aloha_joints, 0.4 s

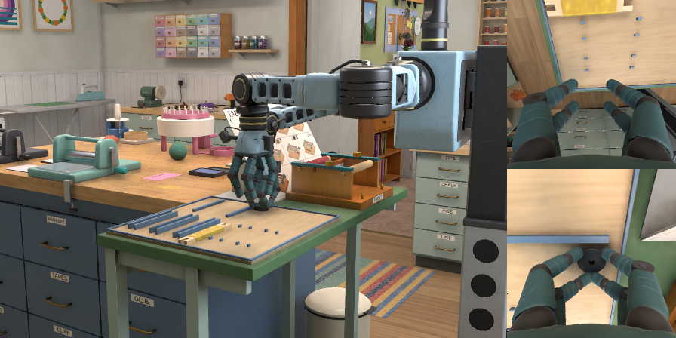R joints 77 -9 -94 59 -101 81 -16, 466 105 26, 0 0 -100, -9 -100 0, 23, tips 20 -19 129, 19 21 131, -19 5 126, -19 -5 125. L joints 86 99 -87 126 -90 89 -72, 341 399 135, -1 0 -100, -17 -99 0, 38, tips 19 28 131, 19 -26 131, -19 -27 131, -19 27 131. Torso joints 732. Base. Camera -280 1595 435, 45 -87 -18, -89 -46 0
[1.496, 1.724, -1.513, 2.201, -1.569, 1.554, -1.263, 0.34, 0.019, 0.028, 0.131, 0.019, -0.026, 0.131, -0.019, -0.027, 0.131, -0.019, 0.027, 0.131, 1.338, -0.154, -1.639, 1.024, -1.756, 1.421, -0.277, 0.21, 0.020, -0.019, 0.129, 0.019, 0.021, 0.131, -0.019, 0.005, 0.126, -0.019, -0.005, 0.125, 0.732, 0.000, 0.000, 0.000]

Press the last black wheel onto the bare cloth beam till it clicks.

[1.496, 1.724, -1.513, 2.200, -1.569, 1.554, -1.264, 0.34, 0.018, 0.028, 0.131, 0.019, -0.027, 0.131, -0.019, -0.027, 0.131, -0.019, 0.027, 0.131, 1.336, -0.150, -1.642, 1.037, -1.757, 1.420, -0.268, 0.25, 0.020, -0.022, 0.129, 0.019, 0.024, 0.131, -0.019, 0.008, 0.126, -0.019, -0.008, 0.125, 0.732, 0.000, 0.000, 0.000]
